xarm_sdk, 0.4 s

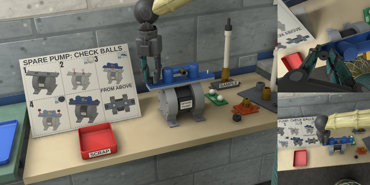R 611 294 988, 0 -1 -100, -57 -82 1, 28. Camera -312 551 1406, 87 -19 -45, -25 -96 -8
arm.set_servo_cartesian([610.8, 294.5, 988.2, 179.6, -0.6, -34.6])
arm.set_gripper_position(216)

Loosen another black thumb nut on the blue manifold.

arm.set_servo_cartesian([610.1, 293.8, 988.1, 179.7, 0.1, 14.8])
arm.set_gripper_position(143)
